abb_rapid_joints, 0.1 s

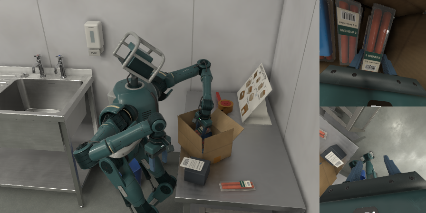R joints 129 76 -101 117 -69 110 58, 343 -349 303, 1 0 -100, -26 -96 0, 62. L joints 106 55 -121 126 -85 79 -57, 320 237 84, -18 9 -98, -82 54 20, 51. Torso joints 371. Base. Camera 806 -1214 1174, -40 76 -52, 89 45 -2
T_ROB_R: MoveAbsJ [129.2,76.2,-100.8,116.5,-69.4,109.7,58.3], vmax, fine, tool0;
T_ROB_R: g_MoveTo 62.2;
T_ROB_L: MoveAbsJ [106.3,55.1,-121.3,125.8,-84.9,79.1,-57.0], vmax, fine, tool0;
T_ROB_L: g_MoveTo 50.5;
Set_torso [370.8];
Set_base [0.0,0.0,0.0];

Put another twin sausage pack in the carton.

T_ROB_R: MoveAbsJ [129.3,76.2,-100.8,116.5,-69.4,109.8,58.3], vmax, fine, tool0;
T_ROB_L: MoveAbsJ [105.5,54.2,-122.1,125.9,-86.7,79.1,-55.5], vmax, fine, tool0;
T_ROB_L: g_MoveTo 65.5;
